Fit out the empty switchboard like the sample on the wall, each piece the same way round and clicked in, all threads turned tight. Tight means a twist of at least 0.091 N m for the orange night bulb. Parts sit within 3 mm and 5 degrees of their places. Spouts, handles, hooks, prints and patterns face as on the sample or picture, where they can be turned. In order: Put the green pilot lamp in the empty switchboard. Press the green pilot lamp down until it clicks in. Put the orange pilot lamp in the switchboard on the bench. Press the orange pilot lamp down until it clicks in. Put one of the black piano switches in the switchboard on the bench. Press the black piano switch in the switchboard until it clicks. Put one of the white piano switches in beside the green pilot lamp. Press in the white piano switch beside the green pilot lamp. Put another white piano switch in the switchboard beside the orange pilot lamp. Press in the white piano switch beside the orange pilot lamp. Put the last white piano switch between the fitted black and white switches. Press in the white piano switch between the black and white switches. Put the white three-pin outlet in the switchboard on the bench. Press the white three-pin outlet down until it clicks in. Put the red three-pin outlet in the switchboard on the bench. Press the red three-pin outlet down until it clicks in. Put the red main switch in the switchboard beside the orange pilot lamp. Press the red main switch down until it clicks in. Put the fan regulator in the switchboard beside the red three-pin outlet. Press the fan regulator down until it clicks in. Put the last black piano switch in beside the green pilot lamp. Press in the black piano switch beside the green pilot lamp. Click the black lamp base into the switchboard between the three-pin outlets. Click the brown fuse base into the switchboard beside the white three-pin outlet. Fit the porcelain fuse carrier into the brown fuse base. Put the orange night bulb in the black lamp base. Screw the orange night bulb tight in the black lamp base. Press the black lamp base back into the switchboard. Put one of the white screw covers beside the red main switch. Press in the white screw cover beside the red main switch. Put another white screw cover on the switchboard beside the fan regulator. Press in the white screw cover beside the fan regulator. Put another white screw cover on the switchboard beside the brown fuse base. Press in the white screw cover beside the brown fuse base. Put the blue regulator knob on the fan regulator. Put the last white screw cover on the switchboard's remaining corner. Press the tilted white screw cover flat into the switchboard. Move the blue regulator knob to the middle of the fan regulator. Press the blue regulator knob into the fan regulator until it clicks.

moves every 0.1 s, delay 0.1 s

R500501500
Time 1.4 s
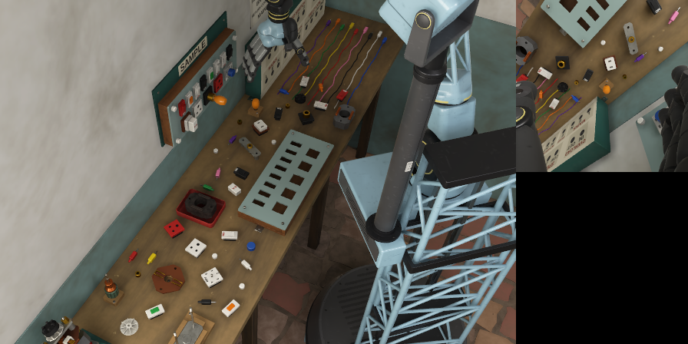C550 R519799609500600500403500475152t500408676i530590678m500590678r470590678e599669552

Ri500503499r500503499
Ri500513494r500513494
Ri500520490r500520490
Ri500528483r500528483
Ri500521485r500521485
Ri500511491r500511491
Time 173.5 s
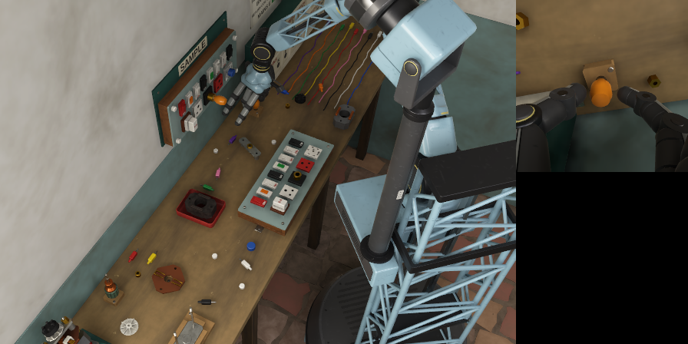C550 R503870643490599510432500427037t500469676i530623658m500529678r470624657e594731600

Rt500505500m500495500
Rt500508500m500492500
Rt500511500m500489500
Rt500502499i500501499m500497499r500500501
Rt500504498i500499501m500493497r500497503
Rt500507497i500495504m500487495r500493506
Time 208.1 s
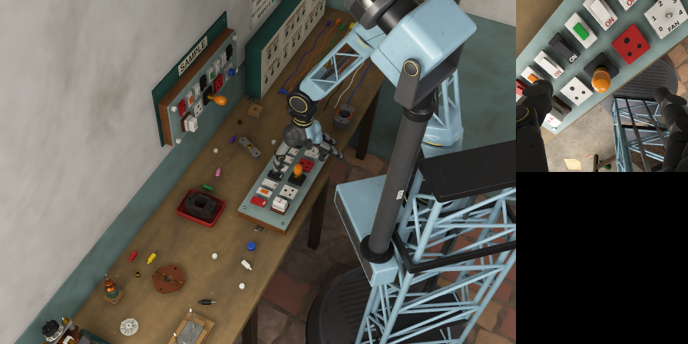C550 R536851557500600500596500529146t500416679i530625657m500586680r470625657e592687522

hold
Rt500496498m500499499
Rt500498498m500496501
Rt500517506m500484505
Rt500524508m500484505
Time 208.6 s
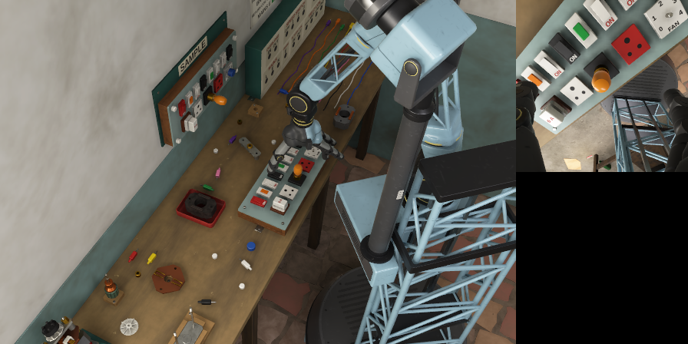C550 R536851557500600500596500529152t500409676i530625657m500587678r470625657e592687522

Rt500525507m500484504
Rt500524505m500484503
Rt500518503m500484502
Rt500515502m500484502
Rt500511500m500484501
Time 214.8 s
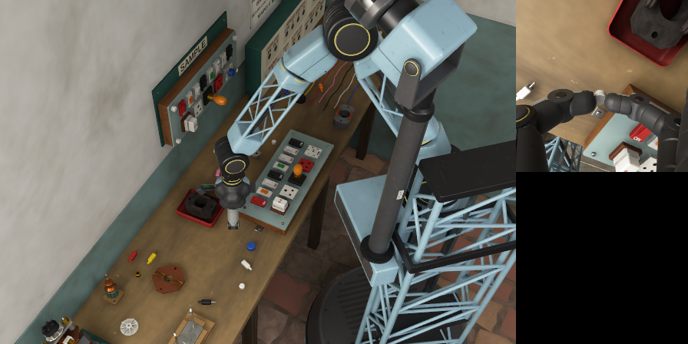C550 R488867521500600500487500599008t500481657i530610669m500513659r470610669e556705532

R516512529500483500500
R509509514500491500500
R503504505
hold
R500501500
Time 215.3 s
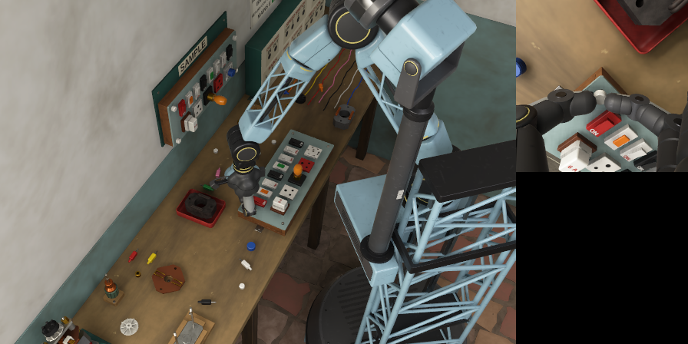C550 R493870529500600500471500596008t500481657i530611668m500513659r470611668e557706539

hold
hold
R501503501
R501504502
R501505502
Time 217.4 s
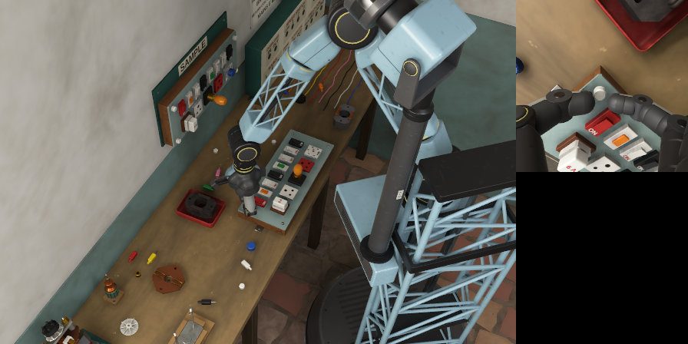C550 R493871530500600500471500596014t500480657i530619662m500517659r470619662e557706539

Rt500502500i500505495m500499500r500505495
Rt500506500m500495500
R500501499
R500502499m500495500
Rt500504500m500495500
Rt500504500m500495500
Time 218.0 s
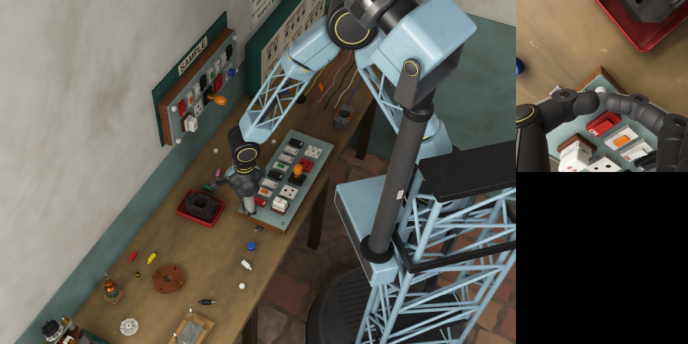C550 R493871529500600500471500596002t500486658i530620661m500511660r470620661e557706539

R501503501t500504500m500495500
R501508500t500504500m500497500
R500513500t500502498i500504496m500496497r500504496
R500519500t500509494i500502498m500483489r500502498
R500523501500500499500t500517489i500499501m500471480r500499501
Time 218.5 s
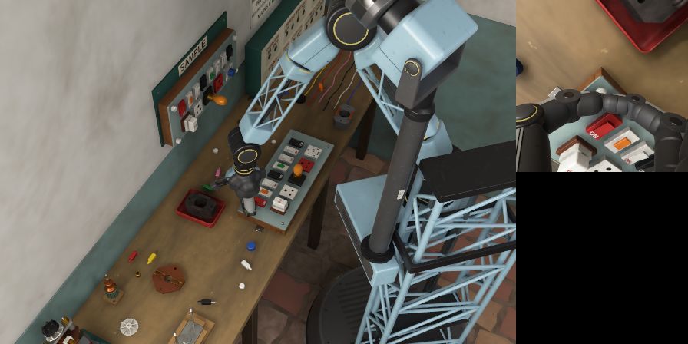C550 R493873529499600500471500596000t500489654i530619662m500508656r470619662e555707539

R500522501t500521488i500496503m500467477r500496503
Rt500519491i500494504m500469481r500494504
Ri500493505r500493505
Ri500492505r500492505
R500517502i500493505m500470482r500493505
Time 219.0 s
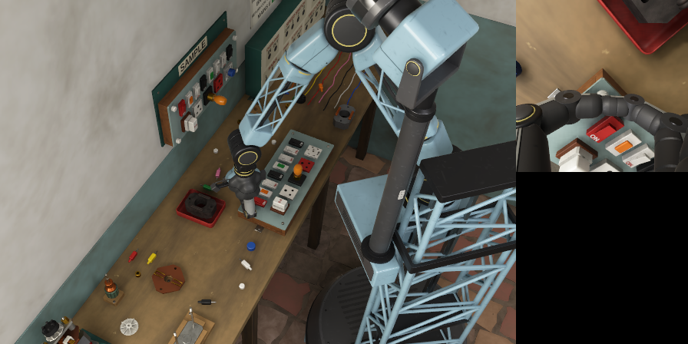C550 R493873529499600501471499596000t500490652i530610669m500507653r470610668e555708538

R500504502t500511496i500499500m500479490r500499500
R500491502t500497503i500511492m500499501r500511492
R501487503t500486505i500513491m500515505r500517487
R503488506500501500500t500486504i500514489m500517503
R505494517500503499500t500489502i500509492m500514503r500508493
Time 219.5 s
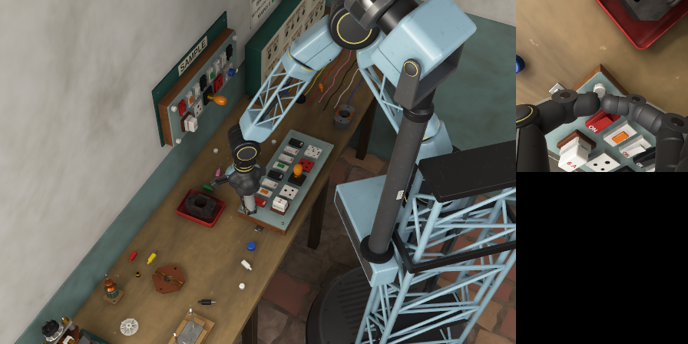C550 R494869531500600500472500596013t500480657i530619662m500516659r470621660e559705538

R508497531501506498500
R513499546501509498500e512499519
R516501555501511498500i500501499
R517502560501511497500
R517501560501511496500
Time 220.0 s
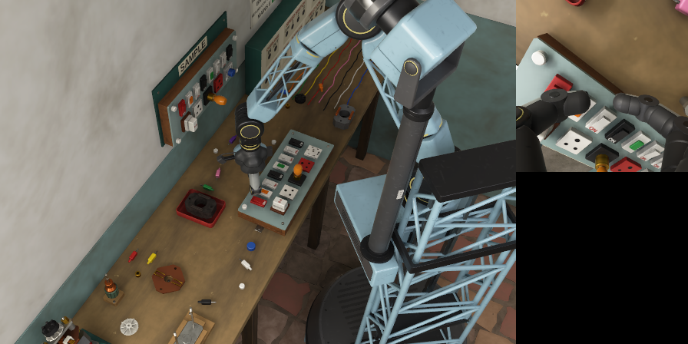C550 R502868555504600501488499599025t500475657i530625657m500523660r470624657e565705548

R517501560501512497500
R518501562502512497500
R518502561501512496500
R517505560501512496500e507510525
R516513557501511497500
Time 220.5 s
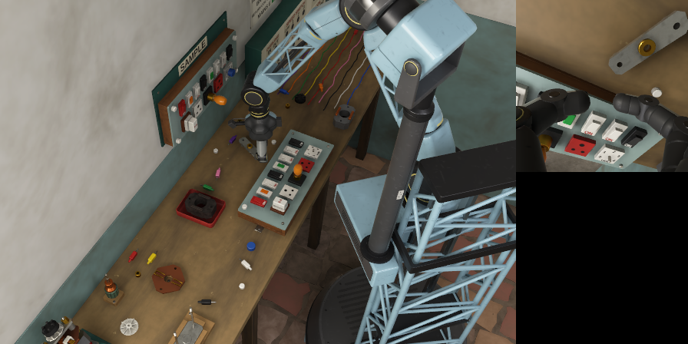C550 R512868588511599500510499599025t500475657i530625657m500523660r470625657e570709561

R515518550501509497500
R511518536501507498500
R506515522501504499500
R503508510
hold
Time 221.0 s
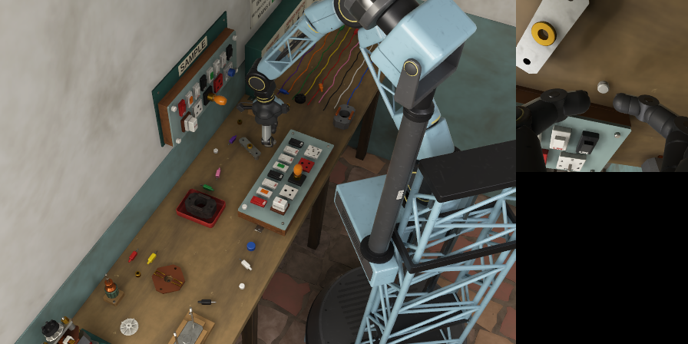C550 R518876606514599499521498598025t500475657i530625657m500523660r470625657e568716571

R500501500501500500500
R500501499
R500503499
R503509499
R505516500
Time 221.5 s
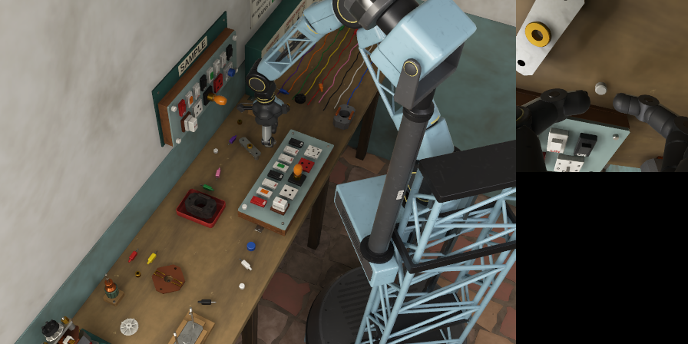C550 R518877606514599500521497598025t500475657i530625657m500523660r470625657e567716571

R505519500
R503516499
R501509499
R500503500
Rt500500501
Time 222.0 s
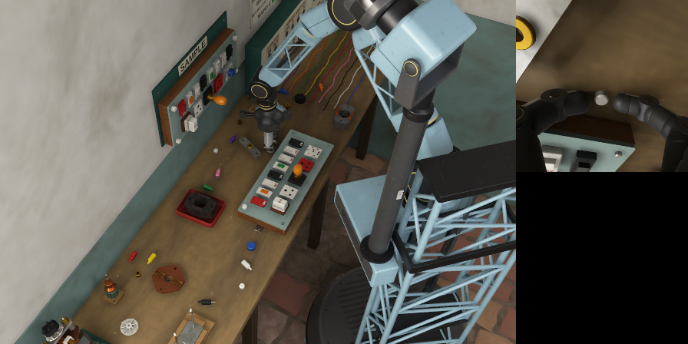C550 R519883605514599500521497598024t500475657i530625657m500523660r470625657e565719573

hold
Rt500502501m500499500
Rt500505500m500495500
hold
Rm500495500
Rt500503500m500495500
Rm500495500
Rt500503500m500495500
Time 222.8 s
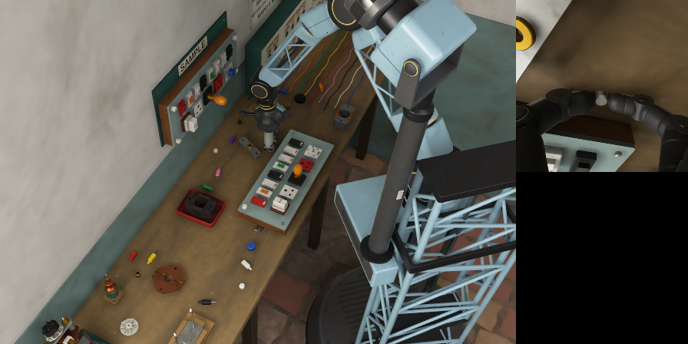C550 R519883605514599500521497598013t500480657i530625657m500516660r470625657e565719573

Rt500499500i500499501m500498499r500499501
Rt500502499i500496504m500495497r500495504
Rt500504497i500493506m500492495r500493506
Ri500492506r500492506
R501499500t500506498i500492506m500491496r500492506
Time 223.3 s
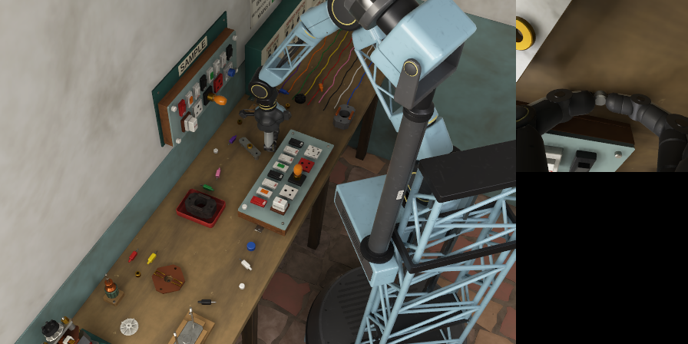C550 R519883605514599500521497598010t500481657i530621660m500514659r470619661e565719572

R501495500t500503499i500492506m500495498r500492506
R500488500i500492506m500497499r500493505
R501481500500497500500i500492505r500494504
R506471498500490500500
R515465496500482500500i500498501r500499500
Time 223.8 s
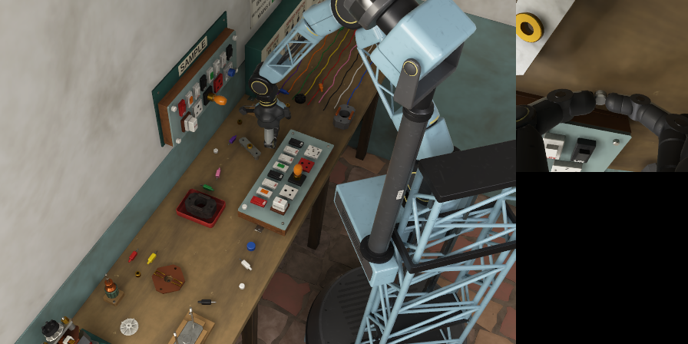C550 R520876605514599501517497598010t500481657i530609668m500514660r470609669e570713569

R531472492500474500500t500503499i500501500m500495498r500501499e537472486
R546485489499470500500i500500501r500501500
R557495486499476499500t500504499i500497502m500494497r500498502
R563500484500486499500i500495503m500493496r500495503
R561506484500494500500t500505498m500492496r500494503
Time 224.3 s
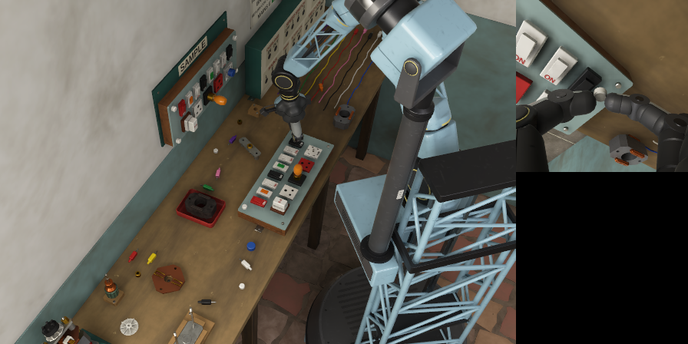C550 R542865599513599507473497596009t500481658i530607670m500513660r470608669e589700560

R555511487t500506497i500495503m500491496r500494503
R540513491i500494503r500494503
R524511494t500507497i500494503m500490496r500494503
R511507498500500499500i500495502r500494503
R503503499i500495502m500490495
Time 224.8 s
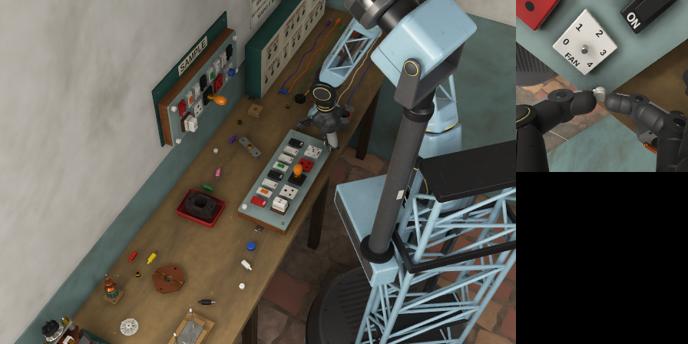C550 R564870593512599507470497595008t500482658i530600674m500513660r470599674e594697558

hold
hold
R501502500
R501503499
R501505499
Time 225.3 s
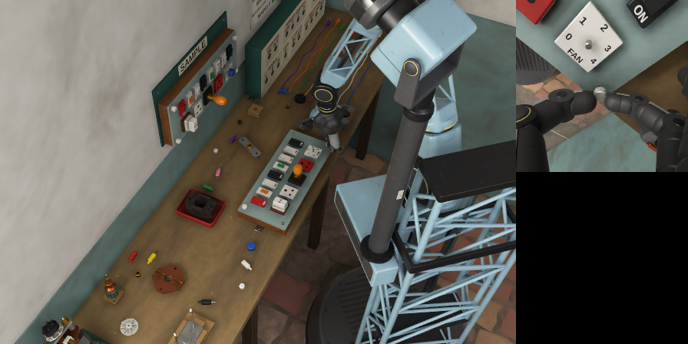C550 R565871593512599507470497595008t500482658i530596676m500513661r470596676e593698558

R500507499
R500507500
hold
hold
hold
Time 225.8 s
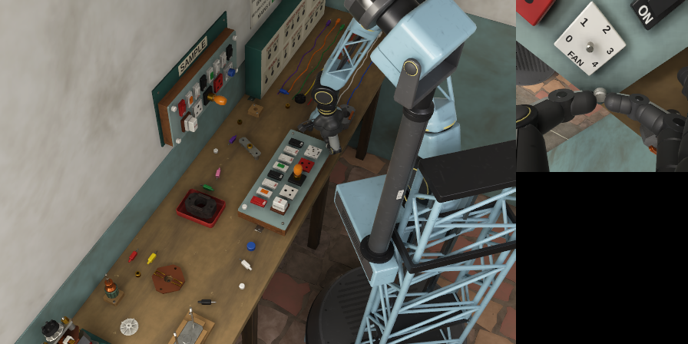C550 R565872593512599507470497595008t500482658i530596676m500513660r470596676e592698559

Rt500503498m500495497
Rt500500501m500499500
Rt500499500m500501500
hold
Rt500498500m500502500
Rt500498500m500502500
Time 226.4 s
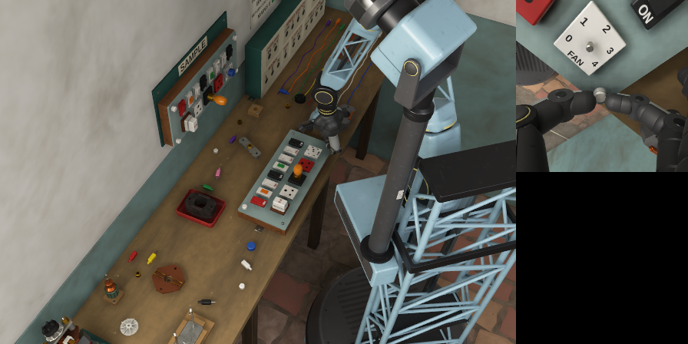C550 R565872593512599507470497595010t500481658i530596676m500514660r470596676e592699559

Rt500496500m500503500
Rt500498500i500508496m500503500r500508496
Rt500501500i500518490r500518490
Ri500520488r500520488
R500500500498500502500i500518488r500518488
R500497499496500506500i500512491r500512491
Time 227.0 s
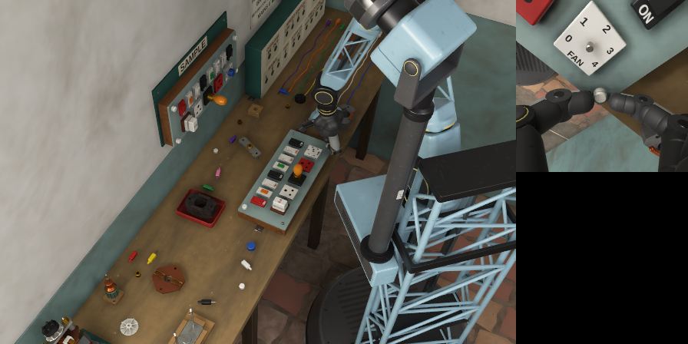C550 R564872593511599506470498595015t500480658i530616664m500517661r470616664e593699559

R501495500495500510500i500508494r500508494e529494503
R501496500495500509500r500504496e525495502
R500499500497500505500i500502498r500502498
R499501500r500502498
Ri500501499r500505496
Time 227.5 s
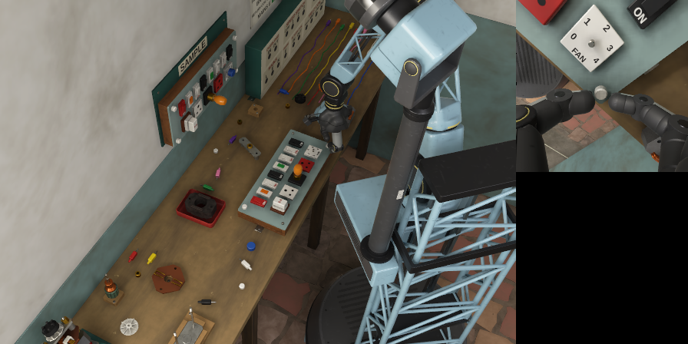C550 R564870592500600500470500596014t500480658i530622660m500517661r470621660e602697561

Ri500504496
Rt500504499i500504497m500496499r500502498
Rt500505499m500494499
R501502500t500505500
Rt500504500m500495500
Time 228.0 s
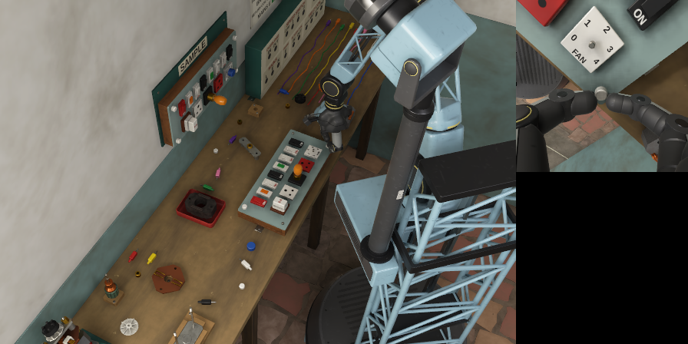C550 R564871592500600500470500596006t500484658i530624657m500513660r470624657e602697561

R500502500t500504500m500495500
R500502500t500504500m500495500
R500505500t500504500
R500510500t500504499m500498500
R500515500t500504497i500498502m500492495r500498502
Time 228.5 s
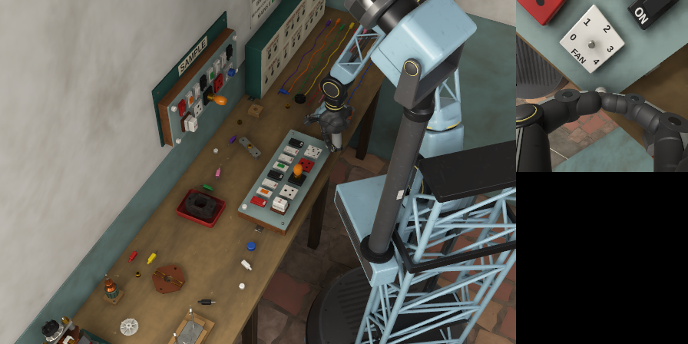C550 R564872592500600500470500596000t500489657i530625657m500508659r470624657e601698562

R500520500t500512493i500493506m500479487r500494505
R500522500t500519488m500469477r500493506
Rt500521489i500492506m500468478r500492506
R500519501t500520491i500492506m500469481r500492506
Ri500492506r500492506
